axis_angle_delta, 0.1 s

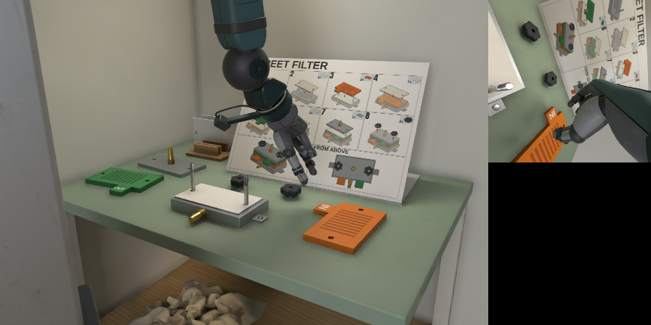R 102 -548 85, -41 -23 -88, 65 -76 -10, 34, tips 15 13 125, 15 80 125, 6 44 75. Base. Camera -528 -105 361, 85 -42 -32, -45 -89 -2

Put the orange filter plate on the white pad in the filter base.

position: -0.8 -2.7 -2.5; rotation: -0.05 -0.58 -0.81 13.5; gripper: 3.4; index: 0.0 0.0 0.0; middle: 0.0 0.0 -0.1
base: 0.0 0.0 0.0
